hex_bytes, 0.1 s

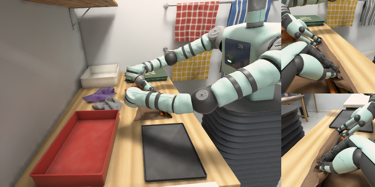R 78 418 874, 74 67 9, 7 5 -100, 0, tips 12 33 105, 18 41 105, 4 41 106. L 85 419 745, 74 67 9, 7 5 -100, 0, tips 10 -34 105, 18 -39 105, 1 -41 105. Base. Camera 1258, -2 43 90, 100 5 0

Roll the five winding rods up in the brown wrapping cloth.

800800800800800800FFF7F375A84D80D89A8407F38738267FA8067F8800800800FFF7E68A685A81A7668407F379A826800800800
